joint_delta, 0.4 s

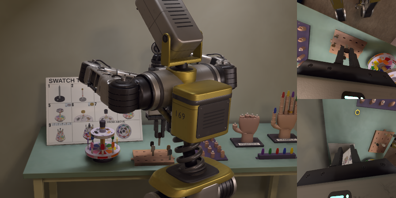R joints 81 46 -69 87 -98 104 141, 500 -260 232, 0 0 -100, -98 20 0, 24. L joints 91 -6 -104 104 90 -76 -92, 261 -94 129, -4 1 -100, 36 93 0, 16. Torso joints 432. Base. Camera -931 851 774, 76 -57 -31, -59 -81 3

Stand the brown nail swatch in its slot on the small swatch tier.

R501500500500501502500500 L538583517514542498715498 T499 B500500500
